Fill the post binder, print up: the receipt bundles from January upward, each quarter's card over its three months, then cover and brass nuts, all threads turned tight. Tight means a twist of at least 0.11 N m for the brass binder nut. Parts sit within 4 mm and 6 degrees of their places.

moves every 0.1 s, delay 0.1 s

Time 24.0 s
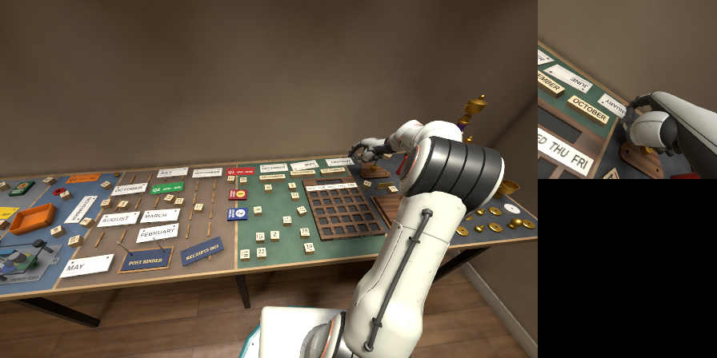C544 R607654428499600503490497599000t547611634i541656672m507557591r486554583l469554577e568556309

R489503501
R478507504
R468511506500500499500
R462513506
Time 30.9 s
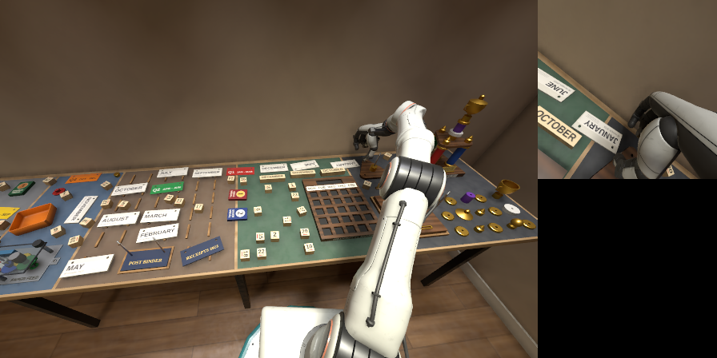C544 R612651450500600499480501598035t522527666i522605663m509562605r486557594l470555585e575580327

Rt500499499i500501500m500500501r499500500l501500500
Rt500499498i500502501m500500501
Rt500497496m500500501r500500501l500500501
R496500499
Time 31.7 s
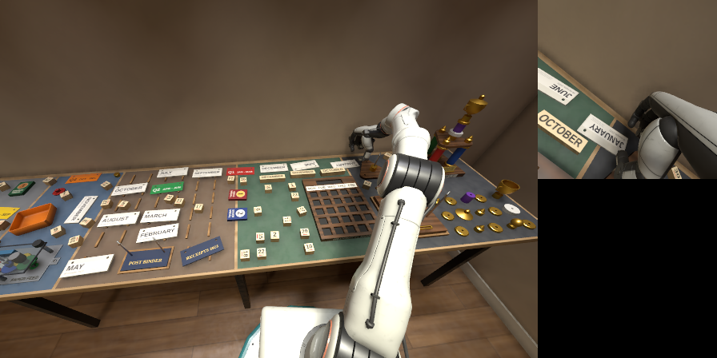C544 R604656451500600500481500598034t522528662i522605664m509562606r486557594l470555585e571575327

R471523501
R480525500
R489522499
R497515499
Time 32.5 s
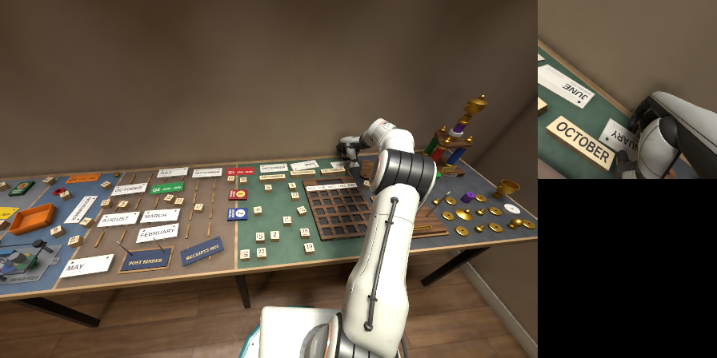C544 R594668451500600500481500598034t522528662i522605664m509562606r486557594l470555585e568574327

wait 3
R500503499
R500506499
R499505499
R499501500t500501497i500498497
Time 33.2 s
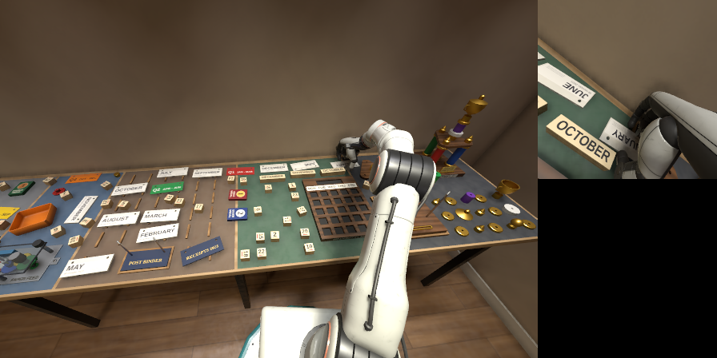C544 R594670451500600500481500598034t522528662i522605664m509562606r486557594l470555585e568575328

R500501499t500503499i500497499m500500499r500500499l500500499
R500503499t500506499i500495499m500500495r500500496l501500496
R500502499t501508499i501493499
R500503499t501505499i501495499m500500495r500500496l501501496
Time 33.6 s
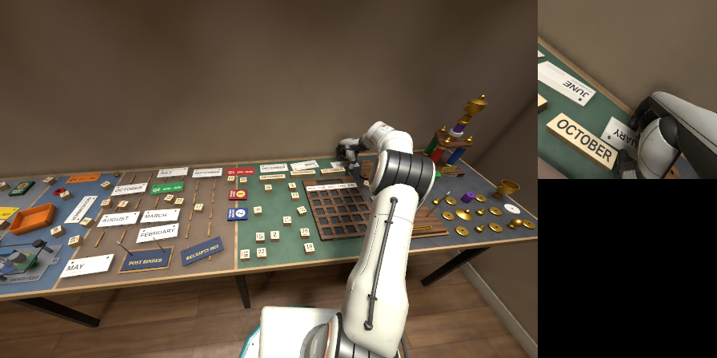C544 R594671452500600500481500598029t522531660i522602662m509562603r486557591l470555582e568575328

Rt500502499i500498499m500500495r500500496l501501496
Rr500500496l500501497
Rt500502500m500500497r500501497l500501498
Rr499502498
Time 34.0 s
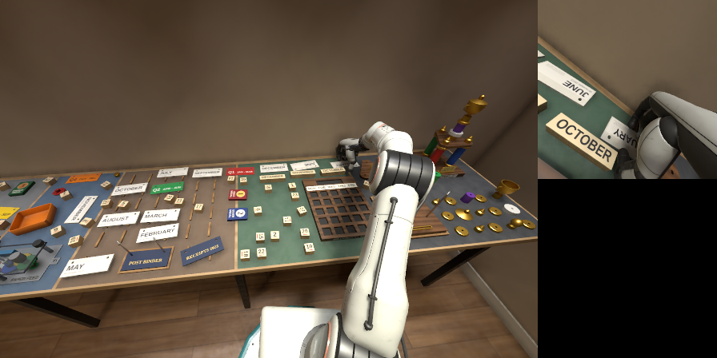C544 R594671452500600500481500598029t522531660i523601661m509562597r486557586l470557578e568575328

Rt500502500i500499500r500501499
Rt500501500m500500501r500500501
R500501499t500499501i500500501r500499501
R500500499t497500502i499501503
R499499499l500499500
R500498499t498500501
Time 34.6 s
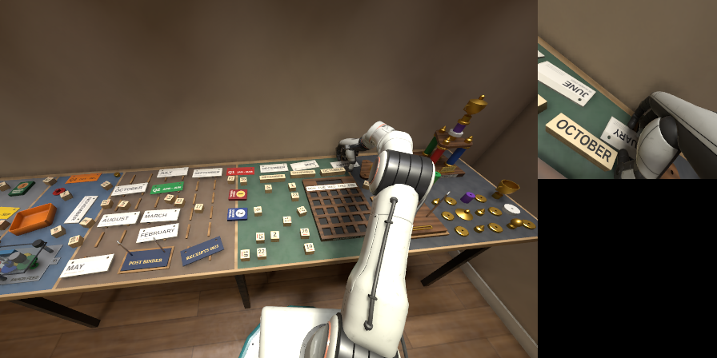C544 R594670452500600500481500598030t519531662i522602663m509562597r486557586l469557578e568575328

R500496499t499500501
R500493499i500501500
R500491499t502499500
R499493499t503498500i500501499m500500504r500500503l501500502
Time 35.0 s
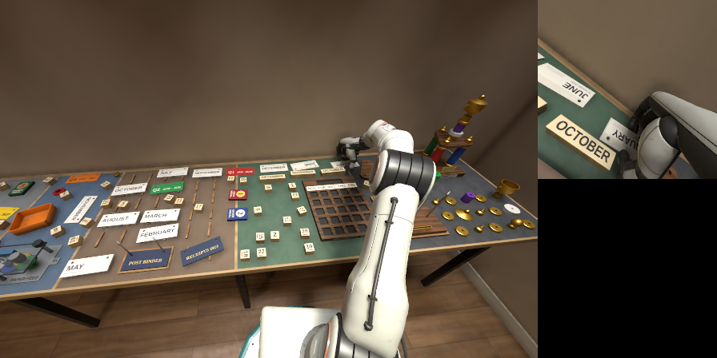C544 R594668452500600500481500598031t519530662i522603664m509562597r486557586l469556578e568574327

Rt502498500i500502500m500500506r500501504
Ri500502500m500500506r500501505l500500502
R500499499m500500504r500500503l500500502
Rt500499500r500500503l500500502
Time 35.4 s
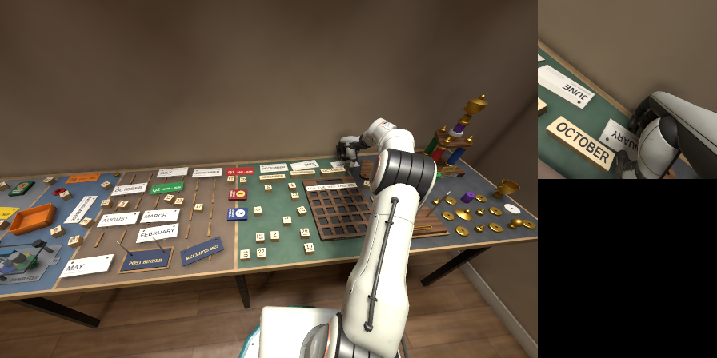C544 R594668452500600500481500598034t521529662i522605664m509562604r486557592l469556581e568574327

R500499499r500499502l501500502
Rm500500501l501500502
Rl501500502
R500500499
R500503499l500499502
R500505500
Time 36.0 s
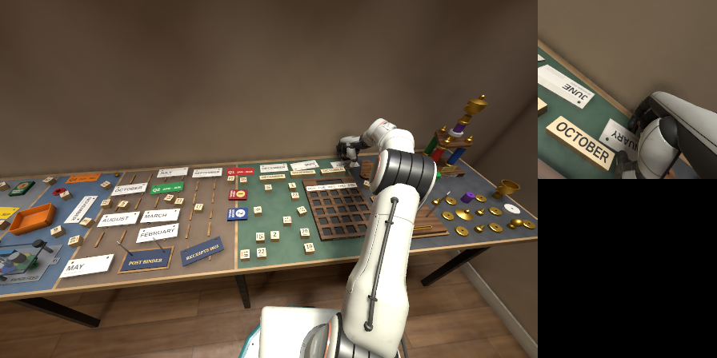C544 R594668452500600500481500598034t522528662i522605664m509562605r486557593l470556584e568575328

R500504500
R500502499t501502497i500500499
R500502499t500503499i500497499m500500499l501500499
R500503499t501502496i501498496m500501500l501500500
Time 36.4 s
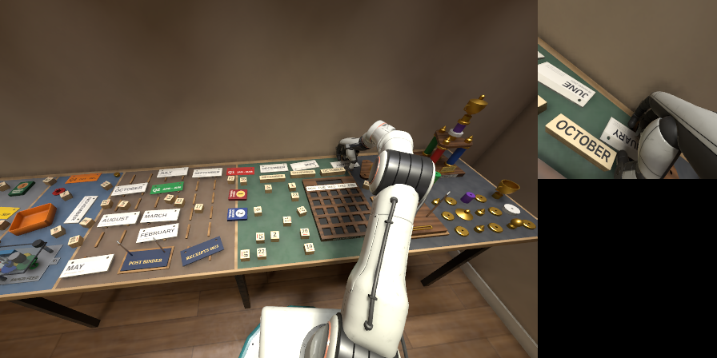C544 R595670452500600500481500598032t522530661i522603662m509562605r486557593l470555584e568575328

R500502499t501504494i501496493m500500501
R500502499i501497495m500500501
Rt500501500i500501500
Rt499500504i500498502m500500498r500501499l500500499
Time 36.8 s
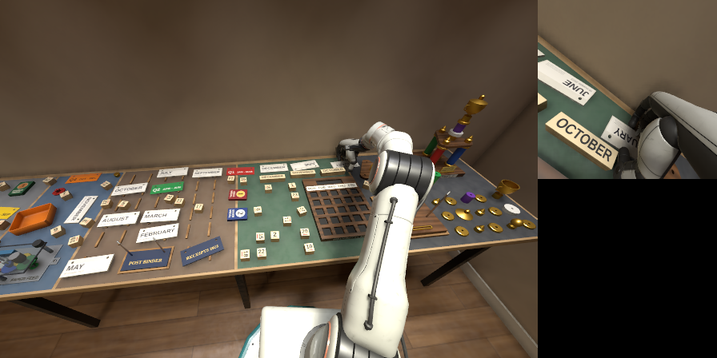C544 R595671452500600500481500598029t523532656i523602657m509562606r486557593l470555585e568576328

Rt499502503i500497501m500499495r500501496l500500497
Rt500502501i501496498r500500496l500500496
Rt501503499m500500495r500500496
Rt500503498m500500496r499501497l501501497
